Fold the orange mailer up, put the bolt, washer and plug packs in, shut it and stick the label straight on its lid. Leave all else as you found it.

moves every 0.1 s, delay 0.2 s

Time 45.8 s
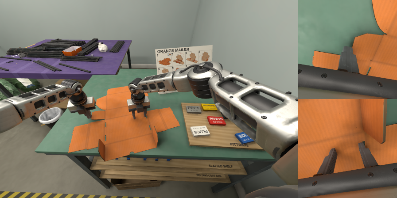C542 R486634357500600500596500526051e539547321 L417627353496600508596501527000e406553281 E485543

L553506516500502484500
L541517514501500486500
R501518501 L534525511501500488500
L522530509500500491500
L513528506500500495500
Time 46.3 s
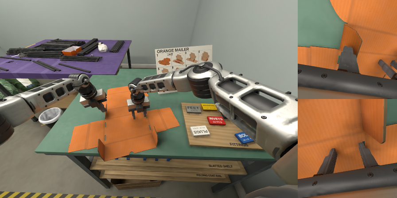C542 R486634357500600500596500526051e539547321 L439623359520597512594477525000e413554284 E485543

L505518504500500498500
L500506502500500500500
L495496497501500504500
L490485492502499507500
L486478488503498508510
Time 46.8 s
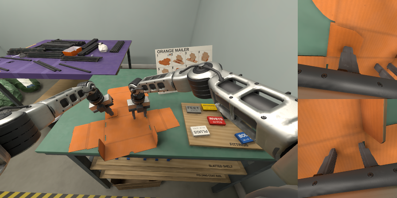C542 R486634357500600500597500526051e539548321 L446632361528595512592469525000e421560286 E485543

L479480480500499508507
L470486469496500509511
L461492463494501507500
L458498461494501504523
L456502462494501502500
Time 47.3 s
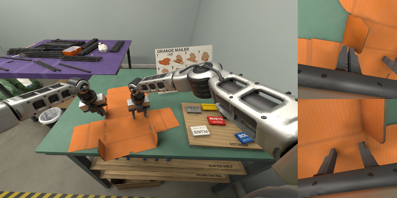C542 R486634357500600500596500526051e539547321 L436622350514598514595483526016e402552278 E485543

L456504463494500502507e471491470
L459511466494500501500
L463521470496501500500
L474522479497501500500
L488512492
